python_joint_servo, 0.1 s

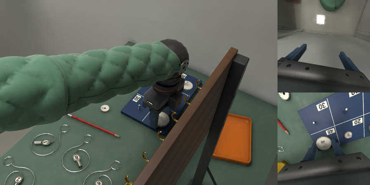R joints -6 114 -18 96 113 -66 89, 593 -791 880, 0 0 -100, 100 0 0, 48. L joints 111 28 -85 108 112 -98 82, 641 -23 1133, 0 0 -100, 0 100 0, 110. Torso joints 536. Camera 125 -1078 1564, 53 42 -73, 65 -76 4
right.servo_j([-0.096, 1.981, -0.307, 1.681, 1.969, -1.146, 1.551])
right.gripper.move(0.048)
left.servo_j([1.938, 0.492, -1.491, 1.887, 1.955, -1.702, 1.435])
left.gripper.move(0.110)
torso.move(0.536)

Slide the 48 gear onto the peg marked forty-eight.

right.servo_j([-0.105, 1.976, -0.303, 1.679, 1.963, -1.141, 1.553])
right.gripper.move(0.039)
